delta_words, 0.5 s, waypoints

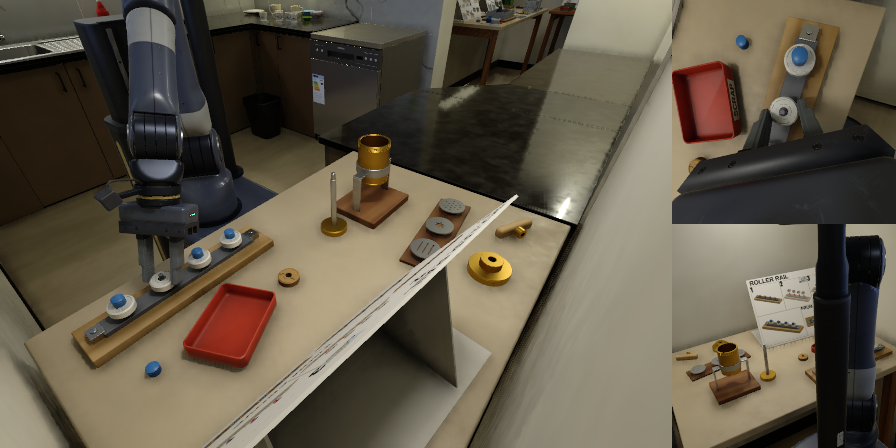R -294 429 421, -5 89 -45, -99 0 12, 39. Base. Camera 482, 0 61 79, 100 1 0

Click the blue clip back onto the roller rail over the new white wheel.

R up 10 open 11 B500500500
